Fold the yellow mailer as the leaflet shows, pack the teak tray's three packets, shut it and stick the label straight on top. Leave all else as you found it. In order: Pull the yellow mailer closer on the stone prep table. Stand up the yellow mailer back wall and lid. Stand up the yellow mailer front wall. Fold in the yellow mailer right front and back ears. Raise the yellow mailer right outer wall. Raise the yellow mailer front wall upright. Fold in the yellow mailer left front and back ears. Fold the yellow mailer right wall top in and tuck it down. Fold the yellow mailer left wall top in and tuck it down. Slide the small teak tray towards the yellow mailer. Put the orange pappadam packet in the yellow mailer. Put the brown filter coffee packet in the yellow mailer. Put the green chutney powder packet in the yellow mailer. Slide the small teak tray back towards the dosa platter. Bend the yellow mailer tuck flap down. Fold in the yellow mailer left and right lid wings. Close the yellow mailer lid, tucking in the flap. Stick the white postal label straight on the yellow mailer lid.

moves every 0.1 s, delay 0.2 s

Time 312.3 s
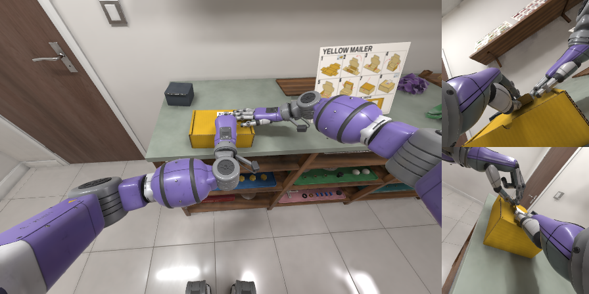C550 R532607361468594511410466527032t555604575i527646594m505656599r482647595e592552285 L507589352501557582503582443000t515460624i524447625m506446624r490458559e433583279 E500550

Ri499495506r500496505 L500497501t500500499i500499501
Ri499496505m499495506 L500497501t500501499i500498500m500498500
Ri499494506m499494506 L500497501t500499499i501500500m500500501
Ri499494507m499494506r500495505 L500497501t500499500i500499500m500499501
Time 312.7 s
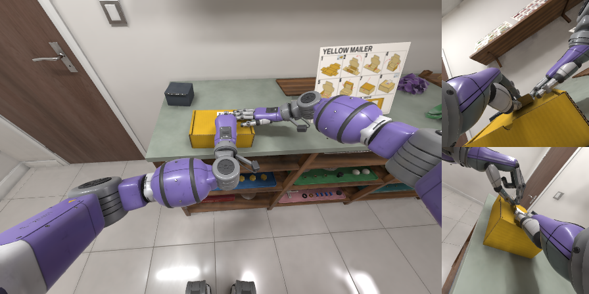C550 R532607361468594511410466527031t555604575i527645595m505656599r482646596e592552285 L507588352501557582503582443000t515461624i524447626m506446624r490458559e433582280 E500550

Rm499494507 L500497500t500502500i500496500m500497500
Rm500494507r501496504 L500498496t500508500i500491500m500492500r500501502
Ri499494507 L500498491t500503500i500496500m500498500r500501504e498500500
Rm500493507r501496504 L500498488t499507499i500493500m500494500r500501504e498500499
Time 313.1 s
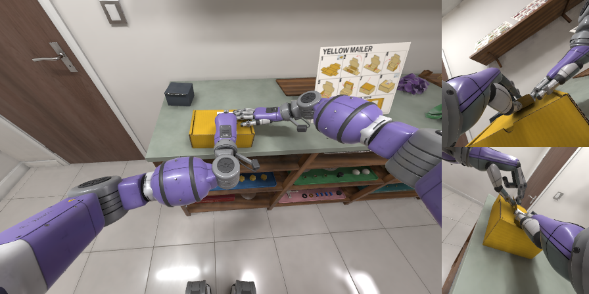C550 R532607361468594511410466527031t555604575i527645595m504655600r482645597e592552285 L507587352501557582503582443005t515464624i524444625m506444624r490458559e433582280 E500550

L501498486t499504499i500497500m500497500r500501504
Rm497493507r498496504 L501498486t499507499i500495500m500494501
Rm496494507r498496505 L500499486r500500502
Rm496493508r498497504 L500499486t499503500i500496500m500496500
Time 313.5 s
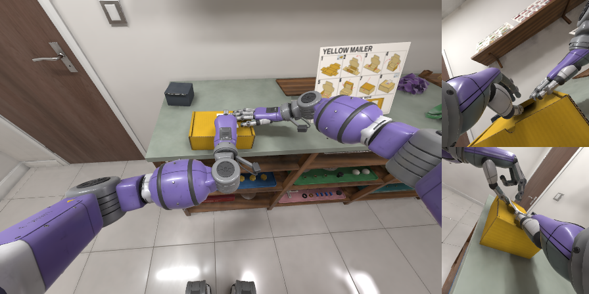C550 R532607361467594511410466526029t555604575i527643597m507654601r484644598e592552285 L507587348501557582503582443020t516472624i524437625m506437624r490460564e432583279 E500550

Ri499496504m496493508r498496504 L500500489t500499501m500498500r500500501
Rr498496504 L500500494
Rm496493507
Ri500496504r498497503
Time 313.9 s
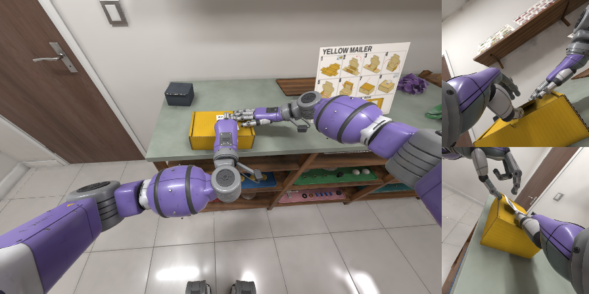C550 R532607361467594511410466526029t555604575i526643598m506654602r483644598e592552285 L507586343501557582503582443027t515475624i524433625m506433625r490460566e432584277 E500550

Rm496493507
Rm496493507
Rm495493508
Ri500497503 L501501502
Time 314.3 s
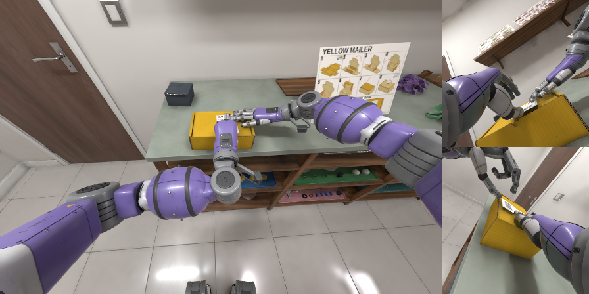C550 R532607361467594511410466526029t555604575i526643598m505654601r483644598e592552285 L507586342501557582503582443026t515474625i524432625m506433625r490460566e432584277 E500550

L502501502
Rm496492508
hold
Ri501497503r498497504
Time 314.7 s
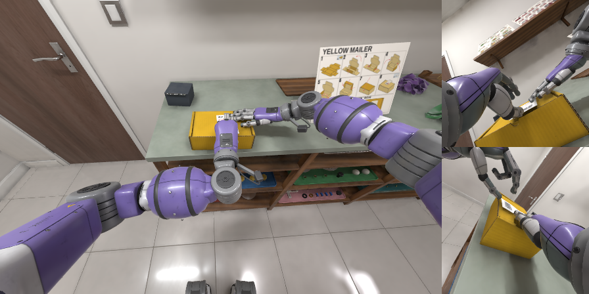C550 R532607361467594511410466526030t555604575i526643597m504654601r482644598e592552285 L507586343501557582503582443026t515474625i524432625m506433625r490460566e432584277 E500550

hold
L493496502497501500500
Ri501497504r498498503 L480489503493504502500e475486503
L475486505490507503500e465479505
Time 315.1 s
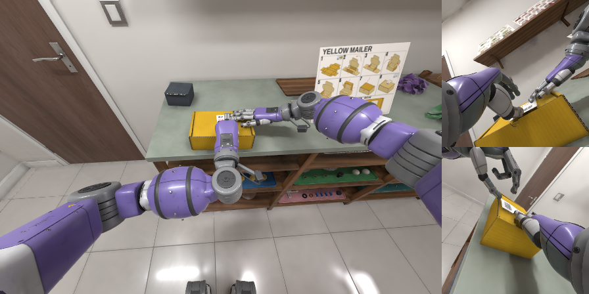C550 R532607361467594511410466526029t555604575i527643597m504654601r482645598e592552285 L506586343502558581503581442026t515474625i524432625m506433625r490460566e431584277 E500550

Rr499496504 L479492509487509505500e466476506
Rm496491508r499495505 L485499512484511505500
Ri501497503r499496504 L487501513483511506500
Ri501498502r499498502 L487502513484511505500
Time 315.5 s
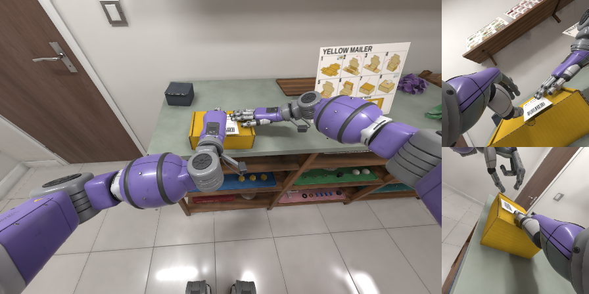C550 R532607361467594511410465526029t555604575i527643598m504654602r482645598e592552285 L498583345507572569491570429026t515474625i524432625m506433625r490460566e418575280 E500550

Rm496492508 L488502513484511505500
L488502513484511505500
L488502513483511505500
L488503513483511505500
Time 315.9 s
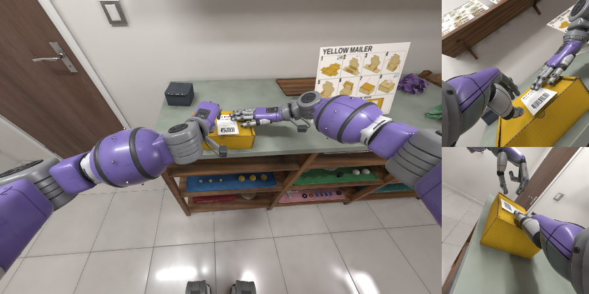C550 R532607361467594511410466526029t555604575i527643597m504654601r482645597e592552285 L493584349510586550474551418026t515474625i524432625m506433625r490460566e410564282 E500550

Rr500497503 L488502513483511505500e491469509
L488502513484511505500
Rm496491510 L489502513484511506500
L490505513485510505500
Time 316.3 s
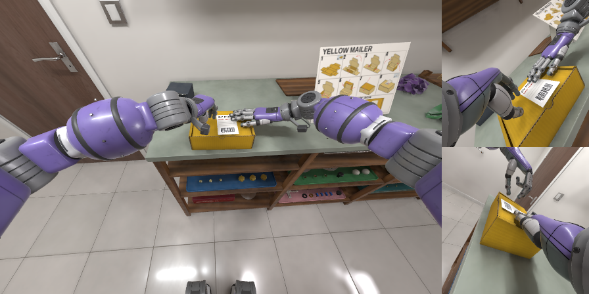C550 R532607361467594511410466526030t555604575i527643597m504654601r482645597e592552285 L488585353509596528458529414026t515474625i524432625m506433625r490460566e406553285 E500550

Ri500498502m497490511 L491510512486509504500
L493514509489507503500
L497515505
Rm497490510 L499514503
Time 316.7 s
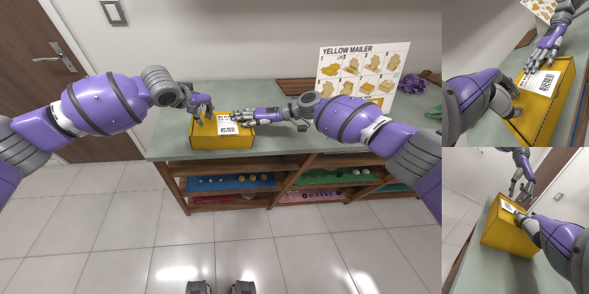C550 R532607361467594511410466526030t555604575i527643597m504654601r482645597e592552285 L484589357505600508446510417026t515474625i524432625m506433625r490460566e408547288 E500550

L500513501
R501508502 L500511501
R501509504
R501509506m497490510 Lt500499500
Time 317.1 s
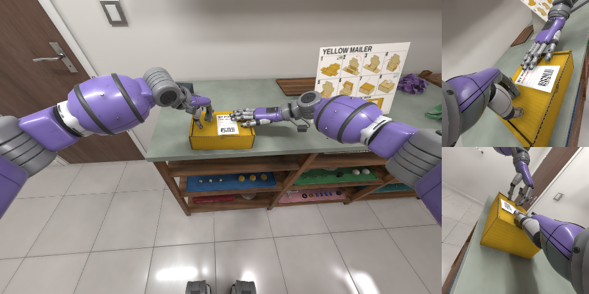C550 R532607361468594511410466527029t555604575i527643597m504654602r482645597e592552286 L484591358505600508445509417026t515474624i524432625m506433625r490460566e409548289 E500550

R501509508
R501509509
R501509509
R501509508
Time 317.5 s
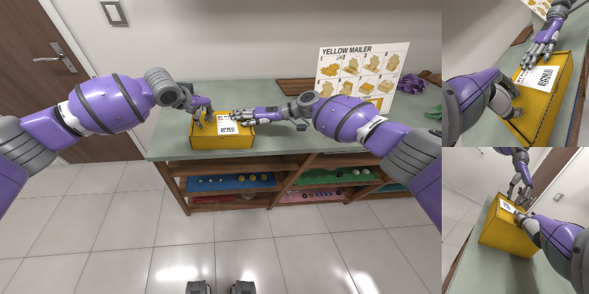C550 R532607363467594511410465526029t555604575i528643597m506654602r483645597e590553287 L484591358504600507445508417026t515474624i524432625m506433625r490460566e409548289 E500550

Ri498498502m495489510
Rm494489510
hold
hold
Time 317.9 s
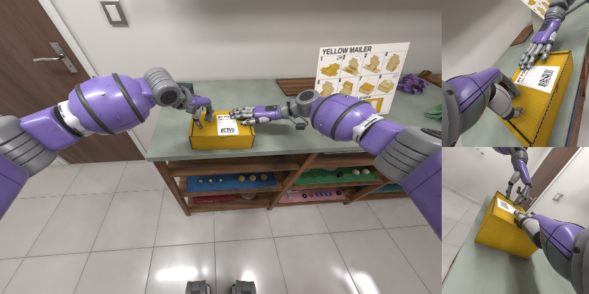C550 R532607364467594511410465525029t555604575i527643597m506653601r483645598e588553288 L484591358504600507445508417026t515474624i524432625m506433625r490460566e409548289 E500550

R502501502m493489511 L500508501
R502493500i498498503r498498503 L500505501
R500490490m494489511r498499502
R497492477i500501499m497492508r500501499e524486486
R495496465i501502498m498493506r501501498e528488481 L500505500
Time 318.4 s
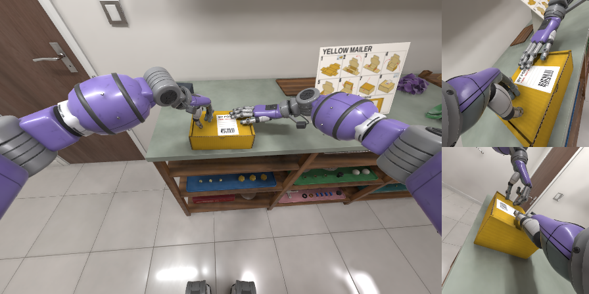C550 R532604363469594510409467527026t555604575i526642599m500649607r482643600e592551286 L484591357504600507445508417026t515474624i524432625m506433625r490460566e409548288 E500550

R494498461m502498502r501502497e527491479
R494502464i501501499m500501499r500503496e522495481
R495505470499499500500m501502498r500503496e516497485
R497508483m502503497
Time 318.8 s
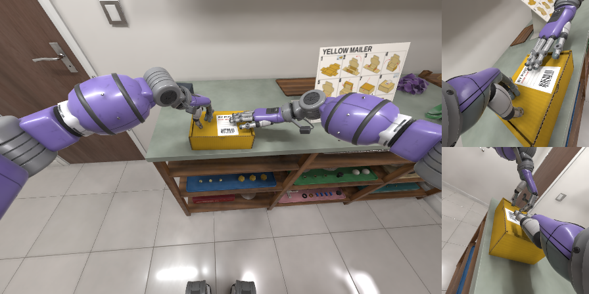C550 R530603350471595510409469528025t555604575i526643597m498644611r482642601e602547278 L484591358504600507445508417026t515474624i524432625m506433625r490460566e409548289 E500550

R499510494m503503497 Lt499498500
R499512500m504501500
R499512501m505501499
R500510500m506500500
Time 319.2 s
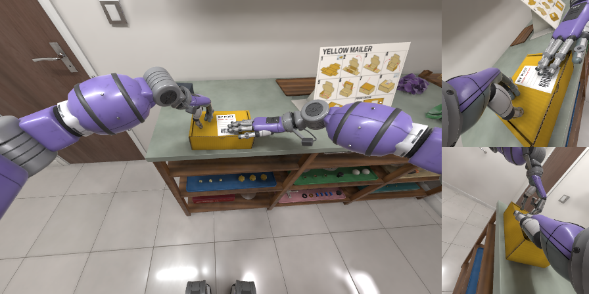C550 R529605343470595509409469528028t555604575i527643597m499650605r483642601e604548276 L484591358504600507445508417026t515474625i524432625m506433625r490460566e409548288 E500550

Rm506499501r499502497
Rm507498502 Lt500498500
Ri500501499m505497503r499501498
R499503500r499501498 L500503501
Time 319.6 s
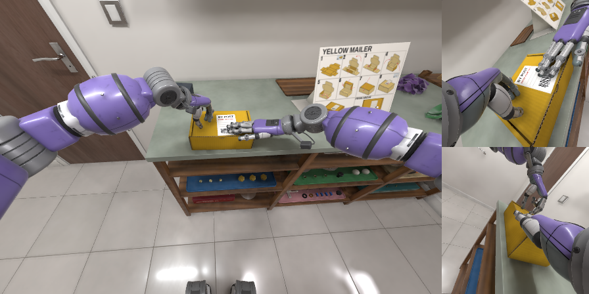C550 R529607343469594510410467527030t555604575i527644597m504654601r483645598e604550275 L484591358505600507445508417026t515474625i524432625m506433625r490460566e409548289 E500550

R499494500i500499500m502497504r499501498 L500494501
R500483500i500500499r500501498 L499484500t500500499i500498500m500497500
R505472500499501498500i500499500m500497504r500502496 L493475495502500499500t500502500
R511467498500504498500m497501499r500502497 L486474490503500498500t500503500
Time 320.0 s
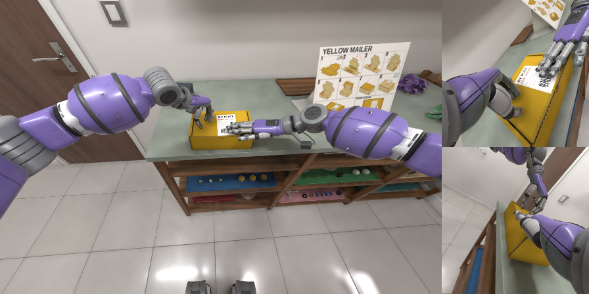C550 R529605343469595509409468528029t555604575i527644597m508653603r482644599e605548275 L484589357504600507445508417025t515473625i524432625m506433625r490460566e409547288 E500550

R526467495499510498500m497502498e520474482 L481480486504500497500t500505500i500497500m500497500
R539466493498515497500 L479484485504500497500i500498500m500498500
R547466492498518497500r500503496 L479488484504500497500t500506500i500495500m500495500
R544470491499517497500r500503496 L479489484504500497500t500503500i500498500m500498500e475493477
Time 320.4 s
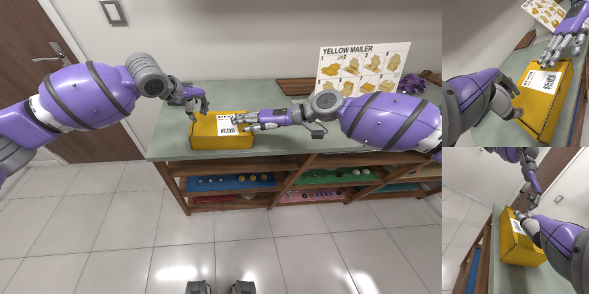C550 R539590341474596512413471540029t555604575i527643596m505653602r482643600e613538268 L477579353508599512445515418034t515477624i524429625m506429625r490460566e400544282 E500550

R528481494499511498500 L478488484504500497500t500505500i500494500m500495500
R511492498 L478487484504500497500t500502500i500498500m500498500
L478488485504501497500t500506500i500494500m500494500
R499501501500500500500 L478489485504501497500t500502500i500498500m500498500
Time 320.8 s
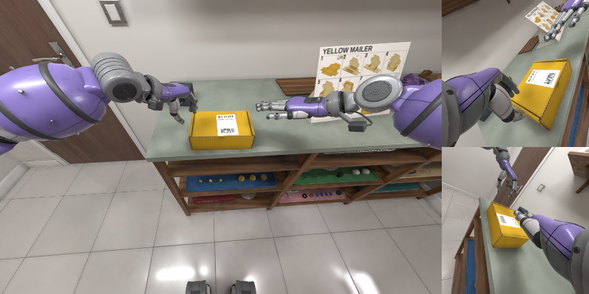C550 R551582339479597514420474554029t555604575i527643596m505653602r483644599e619532258 L468574346512597519446522419043t515482624i524424625m506424625r490460566e390541273 E500550

L478488485504500497500t500507500i500494500m500494500
L480489485504500497500
R500500500 L487493491503500498500m500496500
hold
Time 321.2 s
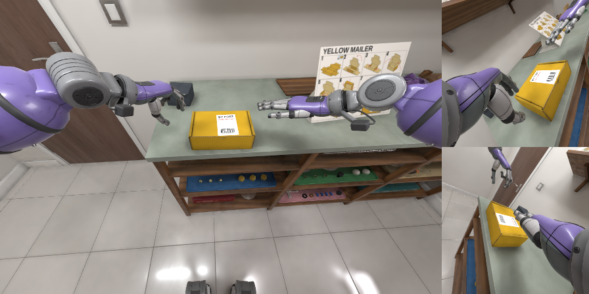C550 R551582339479597514420474554029t555604575i527643596m505653602r483644599e619532258 L461569341516596524447529420053t515487624i524419625m506419625r490460566e382539261 E500550

L500500500
hold
hold
hold
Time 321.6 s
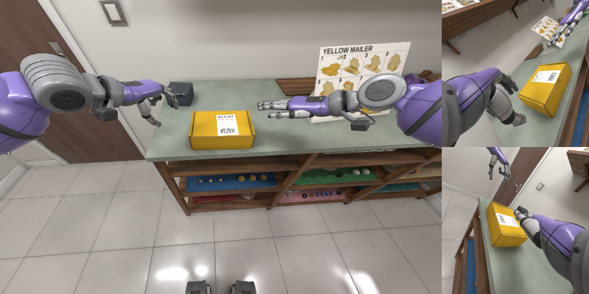C550 R551582339479597514420474554029t555604575i527643596m505653602r483644599e619532258 L459568339517595526447531421058t515490624i524417625m506417625r490460566e381538259 E500550

hold
hold
hold
hold
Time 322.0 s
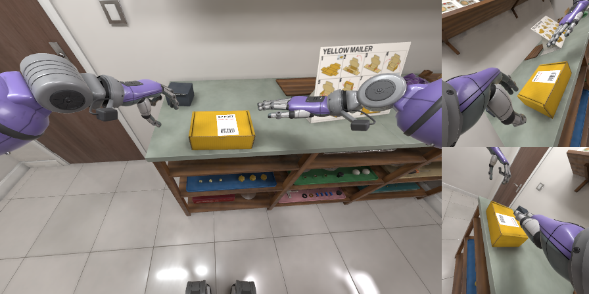C550 R551582339479597514420474554029t555604575i527643596m505653602r483644599e619532258 L459568339517595526447531421058t515490624i524417625m506417625r490460566e381538259 E500550

hold
hold
hold
hold
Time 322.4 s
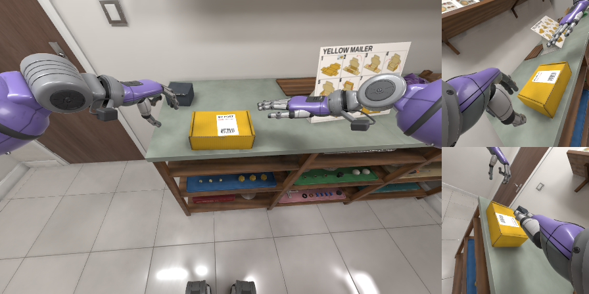C550 R551582339479597514420474554029t555604575i527643596m505653602r483644599e619532258 L459568339517595526447531421058t515490624i524417625m506417625r490460566e381538259 E500550

done
